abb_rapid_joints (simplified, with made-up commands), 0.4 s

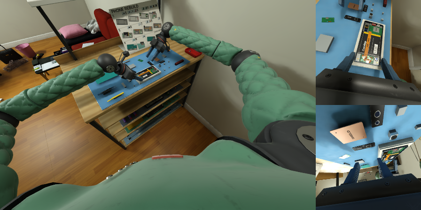R joints 71 41 -71 84 -58 80 -77, 831 -132 61, -31 69 -65, -91 -41 0, 51. L joints 62 42 -70 122 65 -58 10, 684 -19 39, 28 -62 -73, -91 -41 0, 75. Torso joints 580. Base. Camera 131 -18 506, 54 -13 -83, -24 -97 0
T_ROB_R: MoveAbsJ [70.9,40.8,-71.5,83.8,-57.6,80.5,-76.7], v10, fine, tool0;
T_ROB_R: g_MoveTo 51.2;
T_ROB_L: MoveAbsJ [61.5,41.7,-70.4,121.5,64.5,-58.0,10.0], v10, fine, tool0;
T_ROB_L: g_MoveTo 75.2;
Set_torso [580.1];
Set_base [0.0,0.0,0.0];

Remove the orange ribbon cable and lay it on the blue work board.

T_ROB_R: MoveAbsJ [71.6,42.1,-73.0,94.8,-62.2,75.9,-67.8], v200, fine, tool0;
T_ROB_R: g_MoveTo 11.9;
T_ROB_L: MoveAbsJ [61.5,41.6,-70.8,121.2,64.3,-58.4,9.8], v10, fine, tool0;
T_ROB_L: g_MoveTo 69.7;
Set_base [0.1,0.0,0.0];
